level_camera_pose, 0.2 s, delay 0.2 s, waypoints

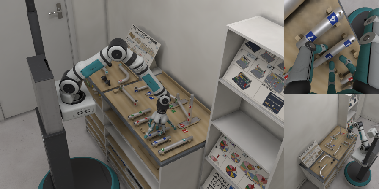R 105 1441 1521, -14 99 -8, -52 0 85, 47, tips 0 -31 146, 112 -37 130, 19 25 147, -19 26 147, -113 -37 129. Base. Camera 1488, 0 60 80, 100 -1 0
R526860630486599492448500585047t500500500i500500500m500500500r500500500l500500500 B500500500

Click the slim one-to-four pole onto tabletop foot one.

R526862630487599492448501585032t500507500m495493500r505494500 B501500500
